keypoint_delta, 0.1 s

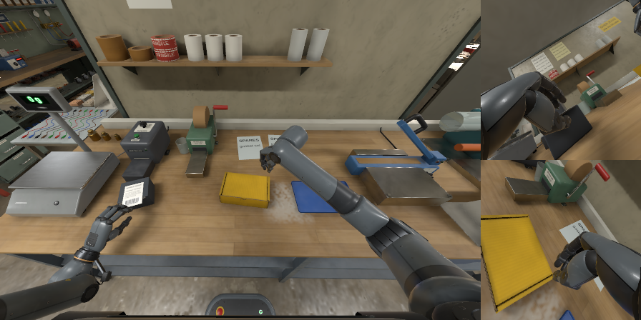R 119 527 462, 7 99 -13, -45 15 88, 6, tips 17 36 123, 24 58 124, 6 58 125, -14 58 121. L -438 596 281, 24 47 85, -13 88 -45, 26, tips 17 -26 123, 25 -68 124, 6 -68 125, -14 -68 121. Base. Head 0 46. Camera 1536, 0 72 70, 100 0 0

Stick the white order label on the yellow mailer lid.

R500500500498501504502500496t500500500i500500500m500500500r500500500 L495504529499503498501495502t500500500i500500500m500500499r500500500 B500500500
